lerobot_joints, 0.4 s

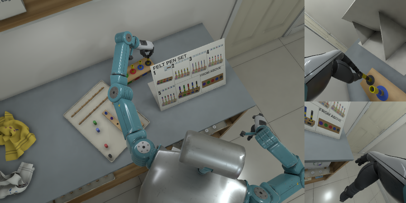R joints 67 43 -39 140 49 -114 64, 463 -193 137, 0 1 -100, 100 0 0, 96, tips 15 -12 123, 21 106 124, 4 106 125. L joints 90 48 -43 41 91 -85 -60, 645 454 131, 4 -5 -100, -67 74 -7, 0, tips 15 -36 125, 16 -56 126, 7 -45 63. Torso joints 178. Base. Camera -74 121 1384, 35 15 -93, 40 -92 0
{"right_j1.pos": 67.5, "right_j2.pos": 43.2, "right_j3.pos": -38.7, "right_j4.pos": 139.9, "right_j5.pos": 48.8, "right_j6.pos": -113.9, "right_j7.pos": 63.7, "right_grip.pos": 100, "right_thumb_x.pos": 15.0, "right_thumb_y.pos": -12.0, "right_thumb_z.pos": 123.1, "right_index_x.pos": 21.2, "right_index_y.pos": 105.6, "right_index_z.pos": 124.3, "right_middle_x.pos": 4.0, "right_middle_y.pos": 106.3, "right_middle_z.pos": 125.3, "left_j1.pos": 90.1, "left_j2.pos": 48.3, "left_j3.pos": -42.6, "left_j4.pos": 40.8, "left_j5.pos": 91.4, "left_j6.pos": -85.4, "left_j7.pos": -60.4, "left_grip.pos": 0, "left_thumb_x.pos": 15.2, "left_thumb_y.pos": -36.2, "left_thumb_z.pos": 124.7, "left_index_x.pos": 16.0, "left_index_y.pos": -56.1, "left_index_z.pos": 125.9, "left_middle_x.pos": 6.7, "left_middle_y.pos": -44.8, "left_middle_z.pos": 62.5, "t1.pos": 178.3, "forward.pos": 0.0, "left.pos": 0.0, "turn_left.pos": 0.0}

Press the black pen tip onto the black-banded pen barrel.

{"right_j1.pos": 67.6, "right_j2.pos": 43.1, "right_j3.pos": -38.6, "right_j4.pos": 139.8, "right_j5.pos": 48.9, "right_j6.pos": -114.0, "right_j7.pos": 63.7, "right_grip.pos": 100, "right_thumb_x.pos": 15.0, "right_thumb_y.pos": -12.0, "right_thumb_z.pos": 123.1, "right_index_x.pos": 21.2, "right_index_y.pos": 105.6, "right_index_z.pos": 124.3, "right_middle_x.pos": 4.0, "right_middle_y.pos": 106.3, "right_middle_z.pos": 125.3, "left_j1.pos": 90.5, "left_j2.pos": 48.0, "left_j3.pos": -42.8, "left_j4.pos": 40.3, "left_j5.pos": 91.0, "left_j6.pos": -85.9, "left_j7.pos": -60.4, "left_grip.pos": 2, "left_thumb_x.pos": 15.2, "left_thumb_y.pos": -34.6, "left_thumb_z.pos": 124.7, "left_index_x.pos": 15.9, "left_index_y.pos": -58.5, "left_index_z.pos": 126.2, "left_middle_x.pos": 6.7, "left_middle_y.pos": -44.8, "left_middle_z.pos": 62.7, "t1.pos": 178.0, "forward.pos": 0.0, "left.pos": 0.0, "turn_left.pos": 0.0}
